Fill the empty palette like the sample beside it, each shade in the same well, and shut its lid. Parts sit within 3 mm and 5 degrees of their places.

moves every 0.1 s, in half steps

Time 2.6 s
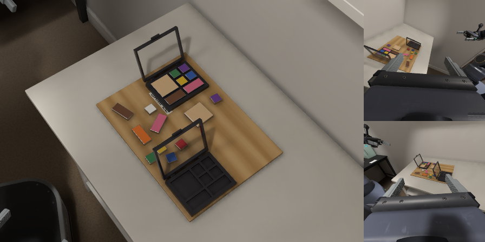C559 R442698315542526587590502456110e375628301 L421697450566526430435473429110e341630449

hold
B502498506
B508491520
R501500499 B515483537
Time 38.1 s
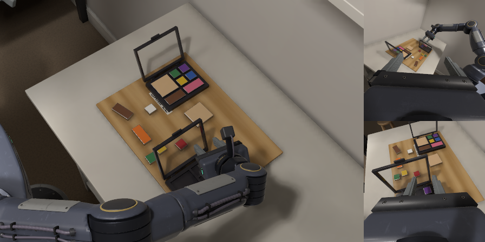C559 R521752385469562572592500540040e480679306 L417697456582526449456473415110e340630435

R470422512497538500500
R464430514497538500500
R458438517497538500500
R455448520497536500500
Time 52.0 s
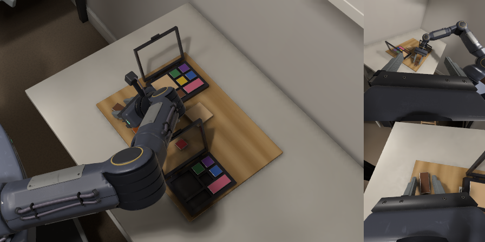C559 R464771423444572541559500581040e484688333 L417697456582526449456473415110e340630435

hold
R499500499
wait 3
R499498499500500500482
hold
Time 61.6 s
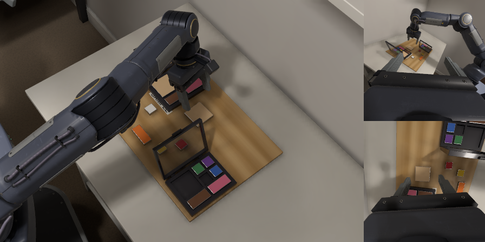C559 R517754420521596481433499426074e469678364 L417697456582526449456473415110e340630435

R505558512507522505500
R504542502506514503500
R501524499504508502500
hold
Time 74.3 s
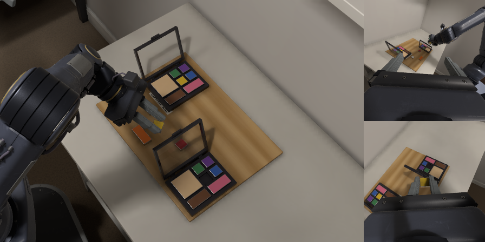C559 R493734388570567477469500405025e451642340 L417697456582526449455473415110e340630435

R532496467500462500500
R535506465500462500500
R538516462500460500500
R535526462500460500500
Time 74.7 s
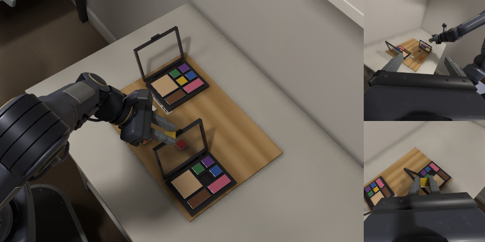C559 R501734381574567498497500400025e450639326 L417697456582526449456473415110e340630435

R535534462501462499500
R534542463501462499500
R531548463500462500500
R530556464500460500500
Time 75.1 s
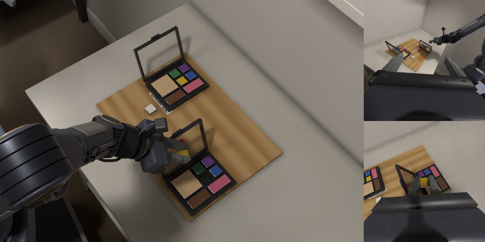C559 R509743373571567521528500404025e453641316 L417697456582526449456473415110e340630435

R527560467500462500500
R522560474500464500500
R518556481500468500500
R513548488501474499500
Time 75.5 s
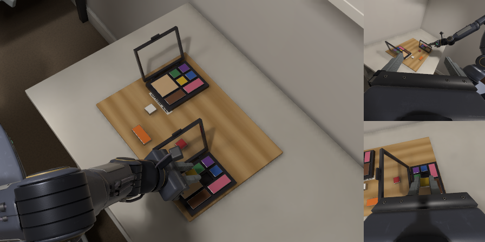C559 R514755367564568536549500413025e462651305 L417697456582526449456473415110e340630435

R512540495501480499500
R508528500500486500500
R506518503500492500500
hold
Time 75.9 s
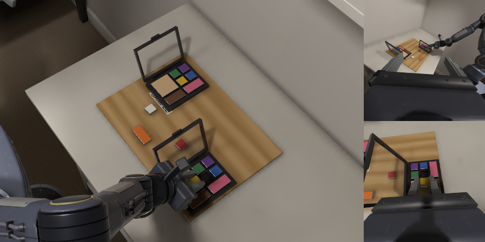C559 R517763367559567545561500420025e467658299 L417697456582526449456473415110e340630435

R500502500
hold
hold
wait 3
R505500506
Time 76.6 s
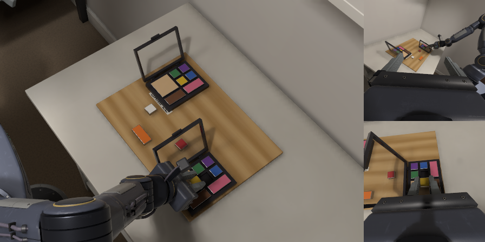C559 R517763367559567545561500421025e467659299 L417697456582526449456473415110e340630435

R515502513500498500500
R523504519
R526506519
R522508518
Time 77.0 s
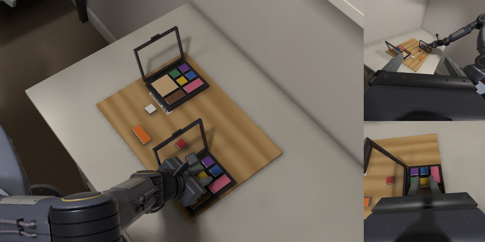C559 R521765370558567546562500421025e470661302 L417697456582526449456473415110e340630435

R517510512
R508512506
R501512501
R500510500500500497500
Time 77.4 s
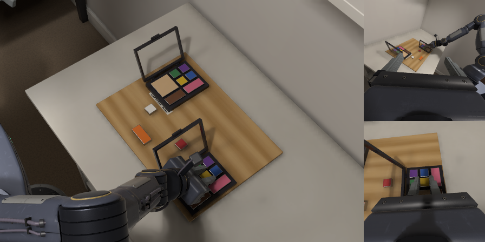C559 R524768372558567546561500421025e472664304 L417697456582526449456473415110e340630435

R500508500
R497504500500500500500
hold
R499498499
hold
R499500499500500500510
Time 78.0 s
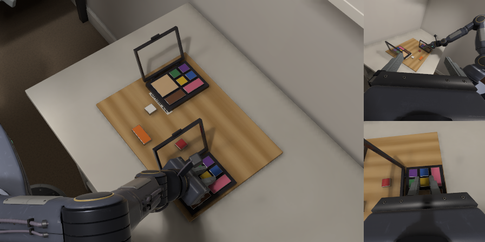C559 R524769372559567545561500421025e473665304 L417697456582526449456473415110e340630435

R499498499500500500509
hold
hold
R496498498
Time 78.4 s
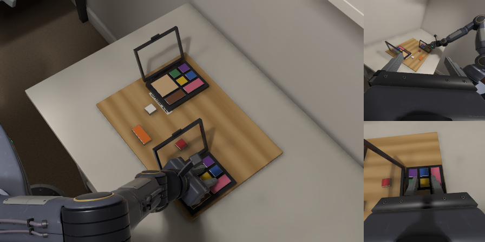C559 R524769372559567545561500421034e473665304 L417697456582526449456473415110e340630435

R489486494
R476474486501500499500
R459470473
R441472459503500497500
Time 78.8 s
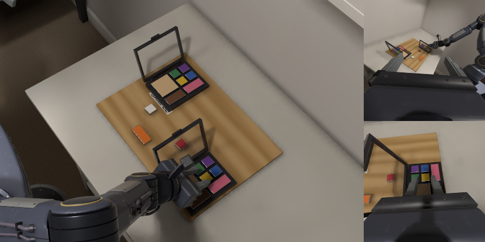C559 R518764368559566546561500421034e469661300 L417697456582526449456473415110e340630435

R438470457
R444472457503500497500
R459482467502500496500
R474492478
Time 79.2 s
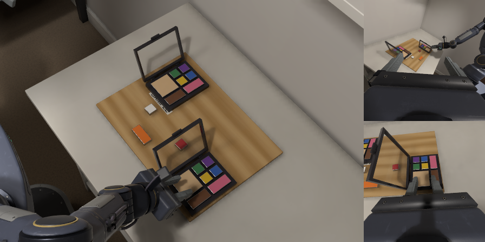C559 R507760360561564547561500421034e462656292 L417697456582526449456473415110e340630435

R488498492
R494498497
hold
R499498499
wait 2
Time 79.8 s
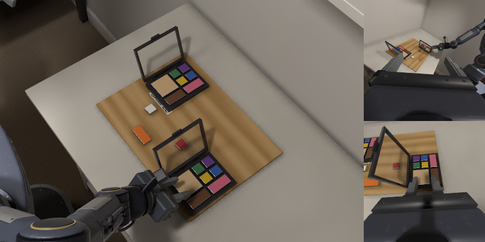C559 R506759360561564547561500421034e461656291 L417697456582526449456473415110e340630435

R500488508500500500466
R498472518
R497452530
R496438537
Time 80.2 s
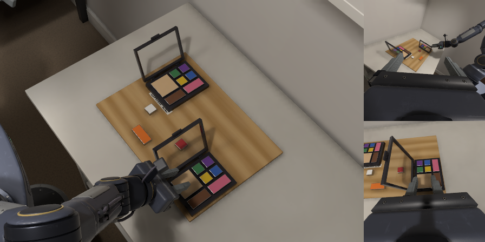C559 R506753364561564547561500421032e458652294 L417697456582526449456473415110e340630435

R491428549
R485426560
R479436574e461454561
R474452584e476468566
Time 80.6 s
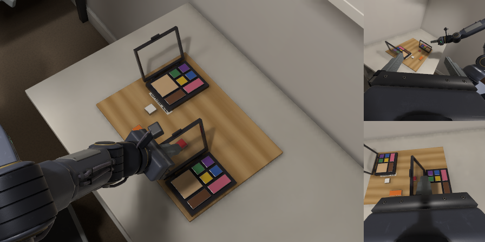C559 R504740376561564547561500421000e449641304 L417697456582526449456473415110e340630435

R473476588e500488565
R474500581e520504563
R486522562
R497536544
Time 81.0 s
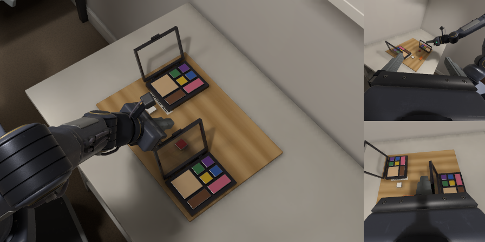C559 R499740394561564547561499421000e452641317 L417697456582526449456473415110e340630435

R503542521
R508538503
R515516484
R522494471
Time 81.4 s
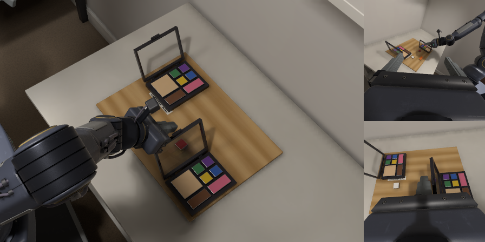C559 R501746394561564547561500421000e459646320 L417697456582526449456473415110e340630435

R526480463
R530478456
R537482449
R540488444
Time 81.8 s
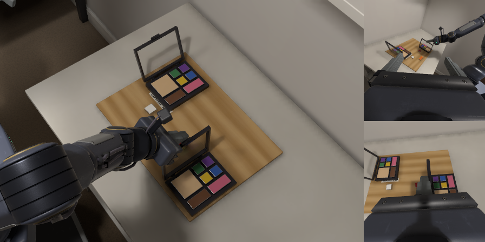C559 R509742384561564547561500421000e456644312 L417697456582526449456473415110e340630435

R545498439
R546508435
R546520435
R543532441
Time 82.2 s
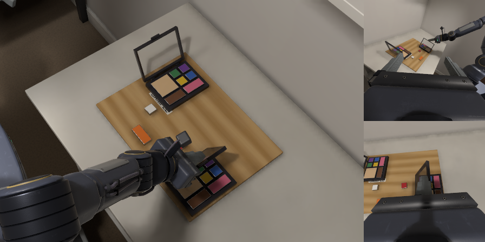C559 R519745371561564547561500421000e456647302 L417697456582526449456473415110e340630435

R540544446
R533552453
R527556461
R521556470
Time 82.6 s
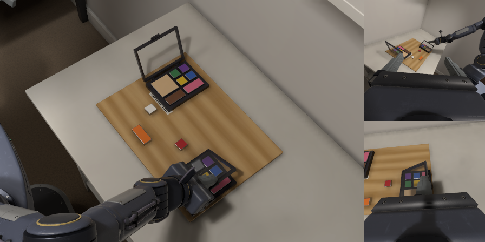C559 R526756362560564547561500421000e463657293 L417697456582526449456473415110e340630435

R514552479
R508548485
R505540490e521536494
R502534496
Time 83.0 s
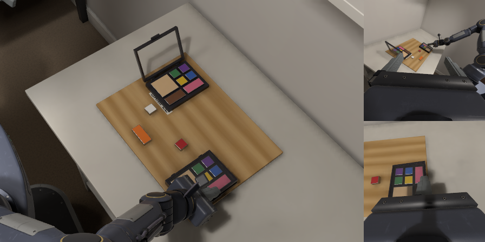C559 R528766360561564547561500421000e468667289 L417697456582526449456473415110e340630435

R499524499
R497520497
hold
hold
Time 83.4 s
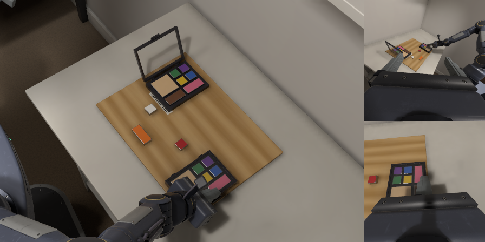C559 R528767360562563547561499421000e470670288 L417697456582526449456473415110e340630435

hold
R496514498
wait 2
R493490495498500504540
R490466493498500504540
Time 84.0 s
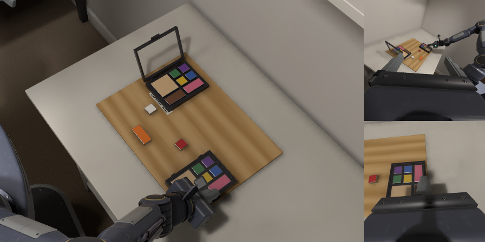C559 R528766359561564547561499421000e469669288 L417697456582526449456473415110e340630435

R485432490501500501540
R472414482501500501540
R466416475500500500540
R466430475500500500540
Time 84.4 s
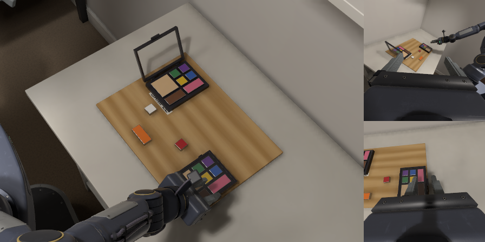C559 R523750355561564547561500421044e458655286 L417697456582526449456473415110e340630435

R473450479500500500540
R481466485500500500540
R490484493500500500535
hold
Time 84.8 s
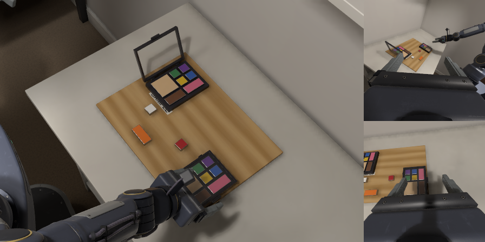C559 R519744353561564547561500421100e449649284 L417697456582526449456473415110e340630435

R497498500
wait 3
R499500499
hold
hold
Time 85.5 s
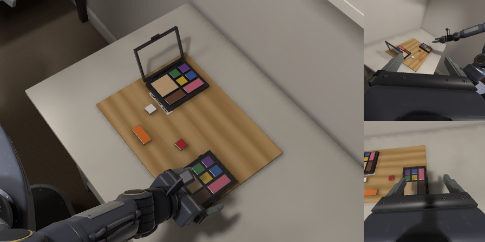C559 R519744353561564547561500421100e449649284 L417697456582526449456473415110e340630435

hold
hold
hold
hold
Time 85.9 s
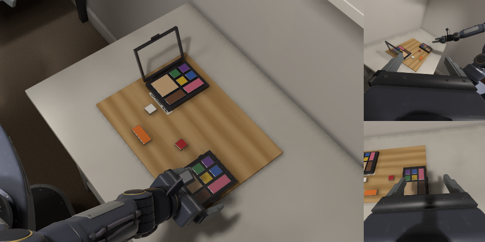C559 R519744353561564547561500421100e449649284 L417697456582526449456473415110e340630435

hold
hold
hold
hold
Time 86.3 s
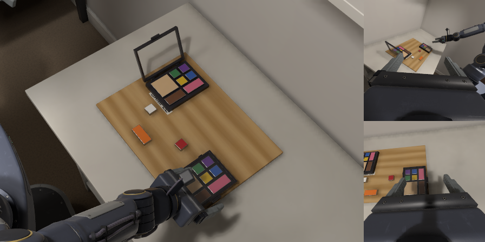C559 R519744353561564547561500421100e449649284 L417697456582526449456473415110e340630435

done
